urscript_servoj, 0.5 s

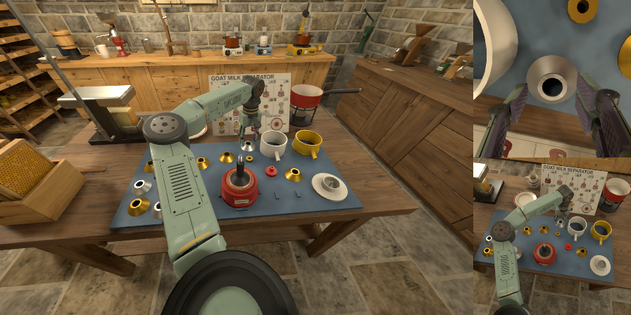R joints -27 102 92 76 78 91 117, 821 -114 58, 0 0 -100, -26 97 0, 56. Torso joints 617. Base. Head -5 45. Camera 237 -7 529, 70 -6 -71, -9 -100 0
servoj([-0.4798, 1.7882, 1.6108, 1.3237, 1.3541, 1.5844, 2.0352])
rq_move(136)
set_torso([0.617])
set_base([0.000, 0.000, 0.0000])
set_head([-0.0859, 0.7853])

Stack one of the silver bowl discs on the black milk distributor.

servoj([-0.4815, 1.7782, 1.6179, 1.3295, 1.3627, 1.5728, 2.0333])
rq_move(221)
